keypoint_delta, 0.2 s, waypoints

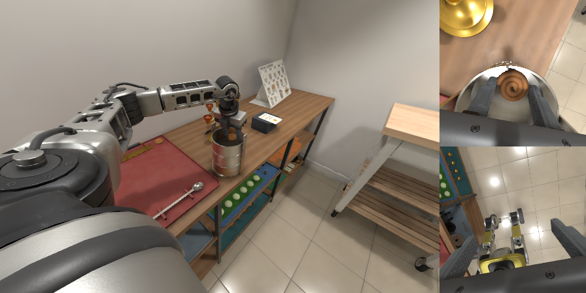R 348 61 32, 0 100 0, 71 0 -71, 110. L 51 362 534, 15 97 20, 81 0 -58, 48. Base. Head 45 38. Camera 1315, 0 62 79, 100 0 0

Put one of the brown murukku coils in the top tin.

R500500500 L500518500496500503504500497 B500500500 E500500
